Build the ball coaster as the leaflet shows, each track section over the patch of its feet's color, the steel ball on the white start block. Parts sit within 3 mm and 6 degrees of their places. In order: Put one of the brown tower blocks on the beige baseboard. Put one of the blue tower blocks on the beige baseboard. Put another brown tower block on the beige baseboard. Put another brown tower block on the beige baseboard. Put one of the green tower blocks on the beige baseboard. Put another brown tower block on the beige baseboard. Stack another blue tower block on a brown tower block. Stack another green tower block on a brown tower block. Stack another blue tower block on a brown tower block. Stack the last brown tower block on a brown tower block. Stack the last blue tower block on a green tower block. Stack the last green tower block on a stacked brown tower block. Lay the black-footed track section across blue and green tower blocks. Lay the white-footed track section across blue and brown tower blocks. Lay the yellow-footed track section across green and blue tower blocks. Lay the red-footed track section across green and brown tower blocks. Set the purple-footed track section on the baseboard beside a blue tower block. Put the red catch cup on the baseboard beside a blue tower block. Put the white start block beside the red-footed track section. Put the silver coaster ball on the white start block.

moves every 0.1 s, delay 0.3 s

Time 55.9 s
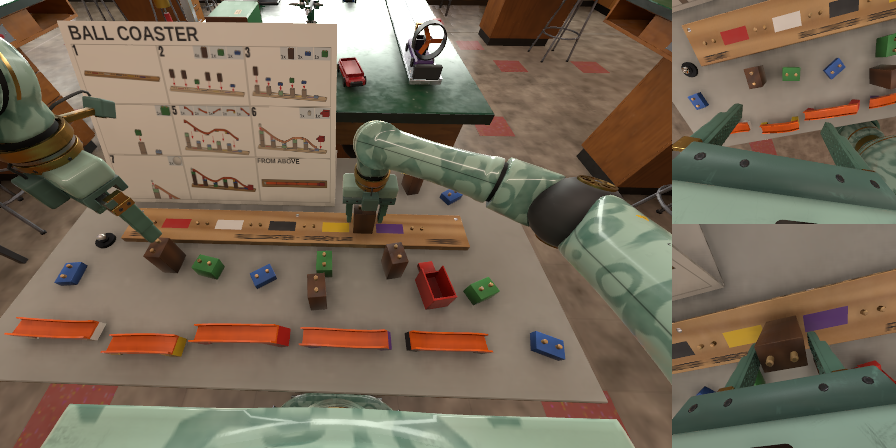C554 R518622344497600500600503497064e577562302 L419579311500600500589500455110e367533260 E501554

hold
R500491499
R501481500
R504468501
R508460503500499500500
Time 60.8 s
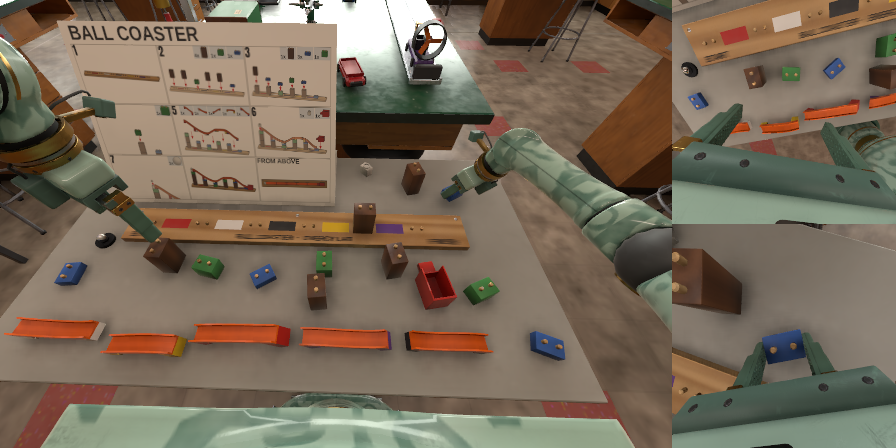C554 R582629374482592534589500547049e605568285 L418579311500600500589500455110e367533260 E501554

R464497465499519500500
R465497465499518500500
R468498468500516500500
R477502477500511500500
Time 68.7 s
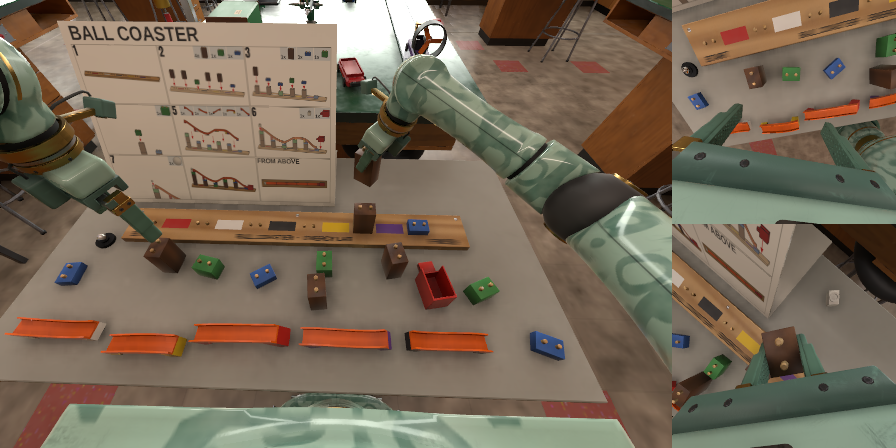C554 R516597366470593522560500580036e581560301 L419579311500600500589500455110e367533260 E501554

R464505479499482500500
R465507480499482500500
R467512480500482500500
R469518482500483500500
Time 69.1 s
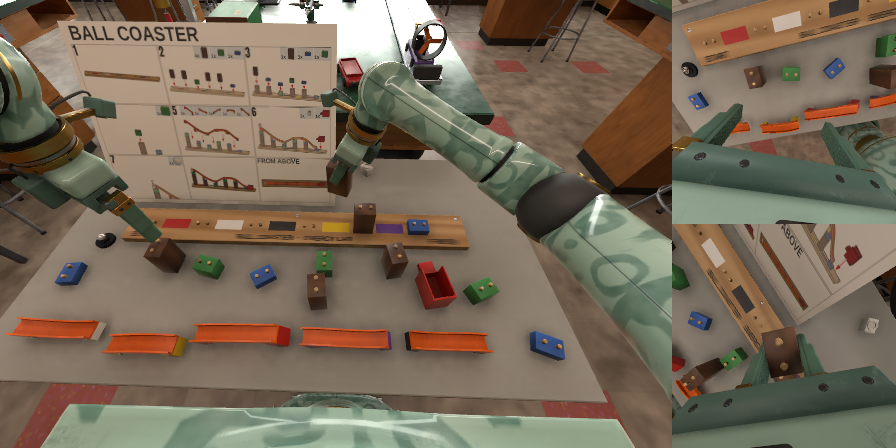C554 R500598357465593513535500594036e573561303 L419579311500600500589500455110e367533260 E501554

R475525486500487501500
R483530489500491501500
R492527494501495500500
R497520497
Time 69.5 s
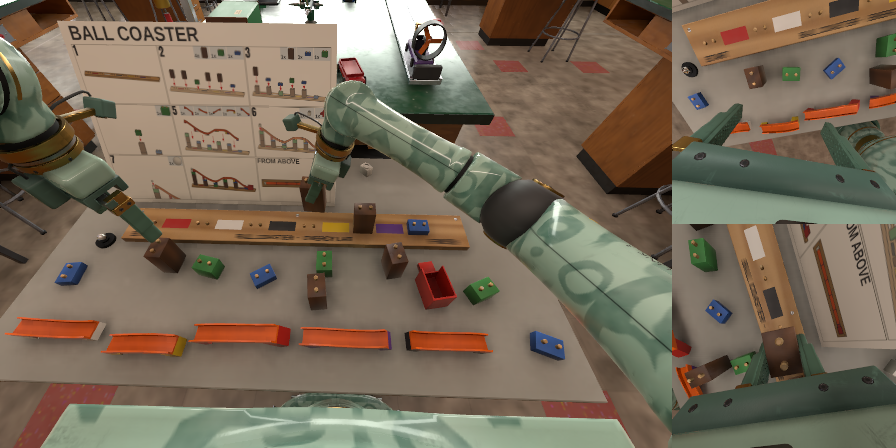C554 R485605349463593503509500600036e562564302 L419579311500600500589500455110e367533260 E501554

R500510499
hold
hold
hold
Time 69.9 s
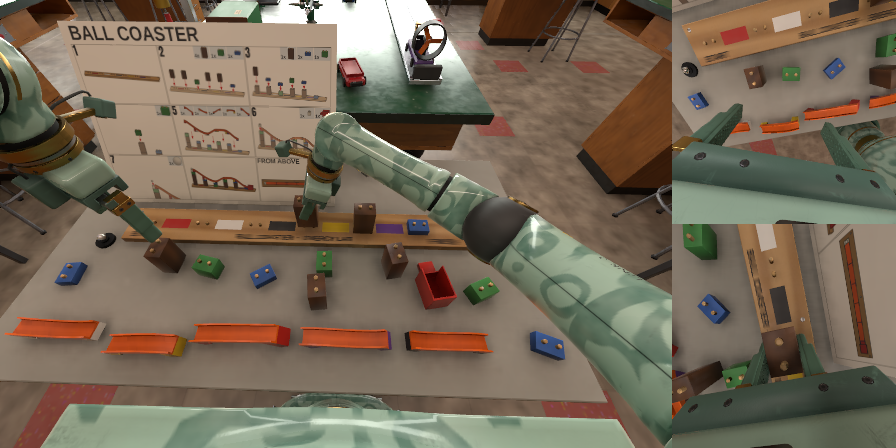C554 R482616347463593501503500600036e557569300 L419579311500600500589500455110e367533260 E501554

hold
R500503500499501501500
R500507501499501502500
R500507501
R500505500
R500505499
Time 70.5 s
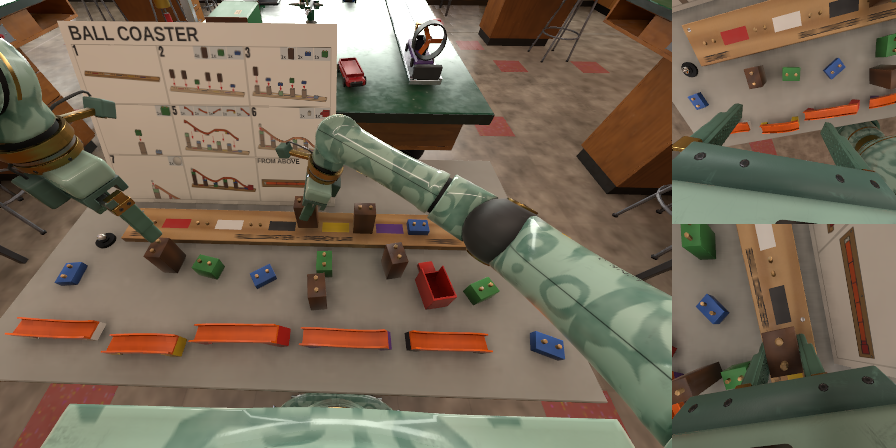C554 R482617347462593501503500600036e557570300 L419579311500600500589500455110e367533260 E501554

R500505499
R500505500
R500504500
R500502499
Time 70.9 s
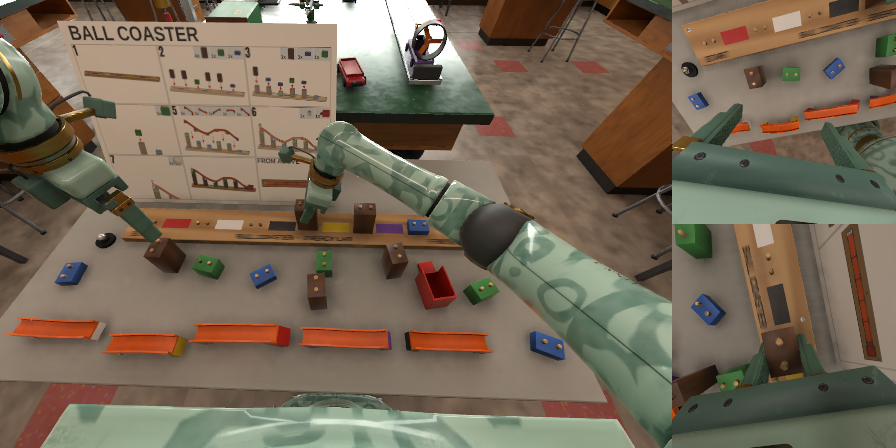C554 R482620347461592501504501600036e556572299 L419579311500600500589500455110e367533260 E501554

hold
R501501499500500500500
hold
hold
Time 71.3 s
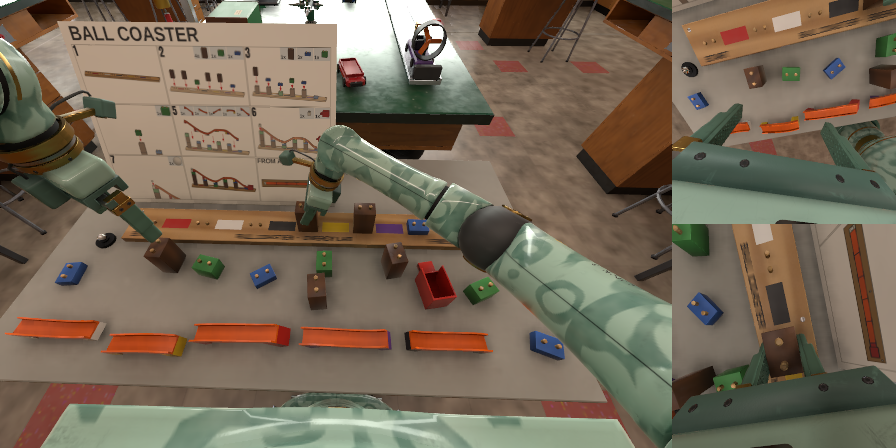C554 R482622348461592501504500600036e556572298 L418579311500600500589500455110e367533261 E501554

R500499500500500500500
hold
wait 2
R500500499500500500514
hold
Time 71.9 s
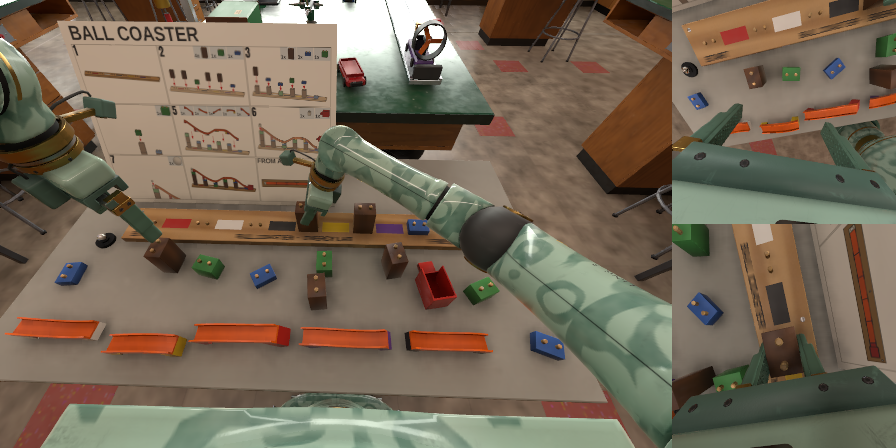C554 R482621348461592501504500600036e557572298 L419579311500600500589500455110e367533260 E501554

hold
R501500500
hold
R500500500
hold
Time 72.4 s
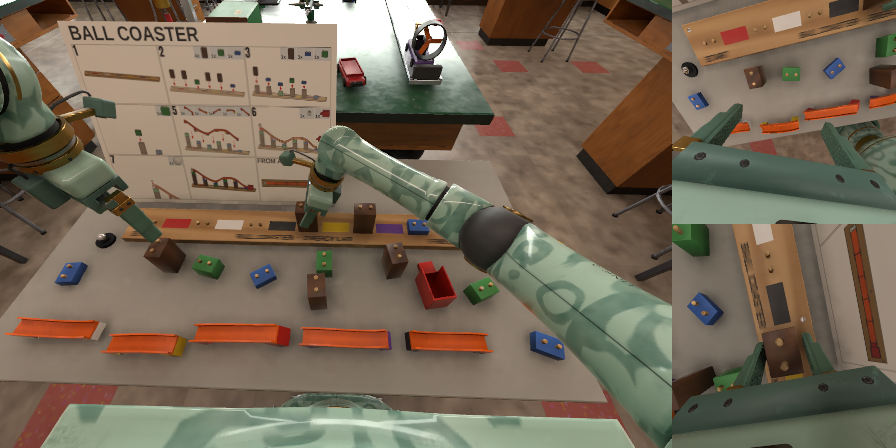C554 R482622347461592501504500600050e557573298 L419579311500600500589500455110e367533260 E501554

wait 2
R500491499
R501481499 L501500499
R505469498500501500500 L508502498500503500500
R513462496500503499500 L516505497500506500500
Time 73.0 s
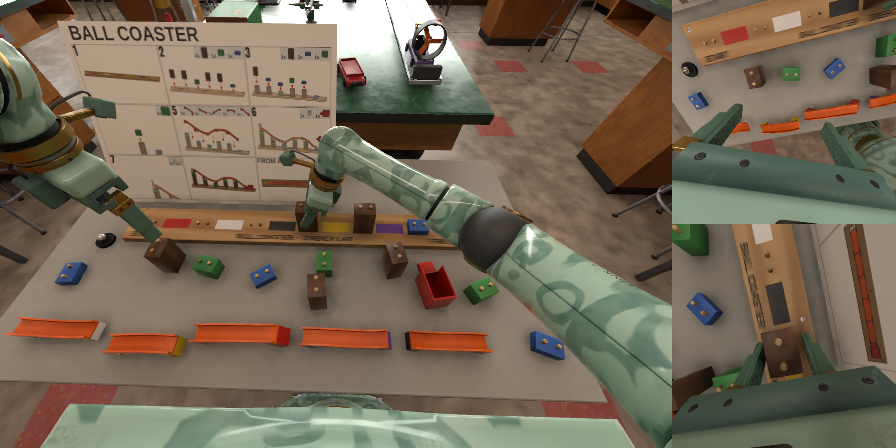C554 R482622348461592501504500600050e556573298 L419579311500600500589500455110e367533260 E501554

R527465492499508497500 L528509496500511500500
R540474487499513495500 L537513495500515500500
R547483484499515494500 L543515494500517500500
R550489483498515494500 L545516493500518500500
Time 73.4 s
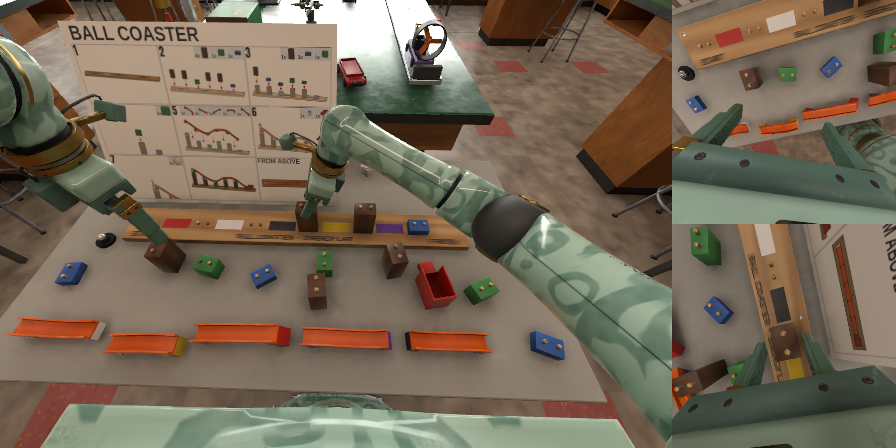C554 R484609347461592503506500600050e562568301 L422580310500600500587500451110e368533263 E501554

R551493482497515495500 L545516493500518499500
R552494482497516495500 L545516493500518499462
R552494482497516494500 L545515493500518499500
R552495481497515494500 L546516493500518499500
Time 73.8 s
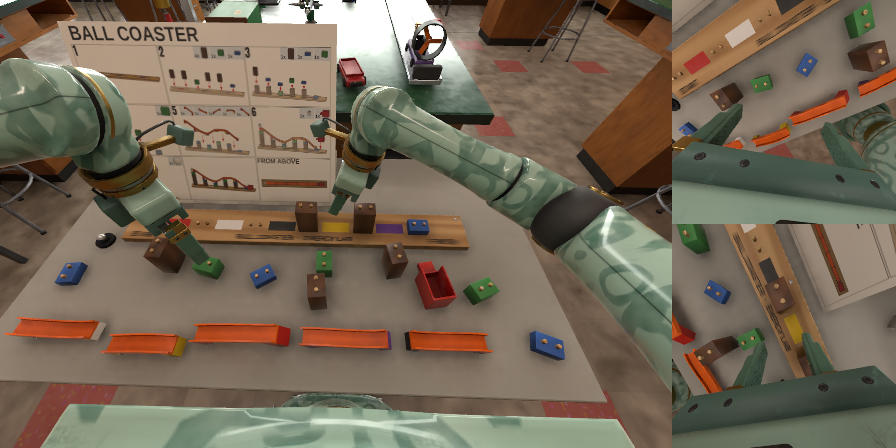C554 R504601340470595509527500596050e581564300 L440587308499600499572500430110e375536276 E501554

R552495481497515495500 L546516493501518499500
R552494481496516495500 L545516493501519500500
R552494481495516495500e535486476 L544516493500518500500
R552494481495515495500e534487473 L544517494500518499500
